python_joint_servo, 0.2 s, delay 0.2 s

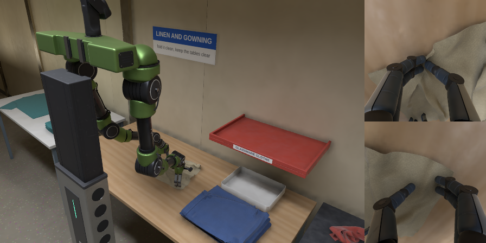R joints -17 -2 73 16 -32 156, 461 -89 17, 0 0 -100, -87 -50 0, 39, tips 0 -29 145, 12 27 146, -12 27 146. L joints -8 10 58 16 -30 157, 548 137 17, 0 0 -100, 94 -34 0, 0, tips 0 7 145, 12 -7 146, -12 -9 146. Torso joints 804. Base. Camera -600 -1007 1107, 69 58 -43, 65 -76 1
right.servo_j([-0.294, -0.043, 1.276, 0.283, -0.561, 2.724])
right.gripper.move(0.039)
right.move_thumb(0.000, -0.029, 0.145)
right.move_index(0.012, 0.027, 0.146)
right.move_middle(-0.012, 0.027, 0.146)
left.servo_j([-0.146, 0.172, 1.018, 0.274, -0.519, 2.745])
left.gripper.move(0.000)
left.move_thumb(0.000, 0.007, 0.145)
left.move_index(0.012, -0.007, 0.146)
left.move_middle(-0.012, -0.009, 0.146)
torso.move(0.804)
base.move(0.000, 0.000, 0.000)

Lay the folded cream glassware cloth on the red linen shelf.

right.servo_j([-0.316, -0.100, 1.329, 0.261, -0.554, 2.761])
right.gripper.move(0.040)
right.move_thumb(0.000, -0.028, 0.145)
right.move_index(0.012, 0.029, 0.147)
right.move_middle(-0.012, 0.029, 0.147)
left.servo_j([-0.146, 0.175, 1.009, 0.276, -0.515, 2.742])
left.move_thumb(0.000, -0.020, 0.128)
left.move_index(0.012, 0.014, 0.135)
left.move_middle(-0.012, 0.011, 0.135)
